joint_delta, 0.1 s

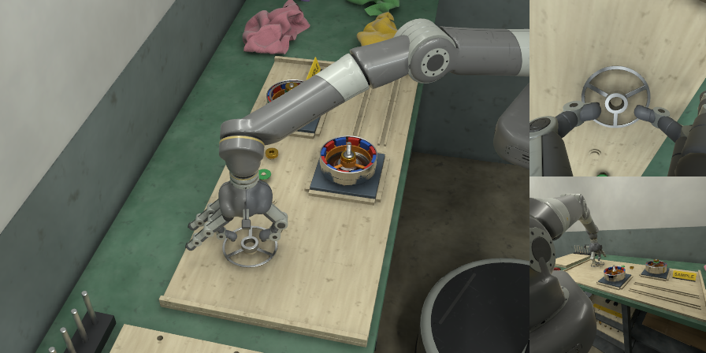R joints -53 68 4 44 -27 78 -3, 501 620 48, 2 2 -100, 79 61 3, 48, tips 0 -37 158, 30 125 157, 0 35 160, -30 125 157. Torso joints 807. Camera -224 1376 1174, 49 -56 -67, -78 -62 -6

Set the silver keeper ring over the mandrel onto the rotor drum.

R500502500499500499500499t500500501i500500500m500500501r500499500
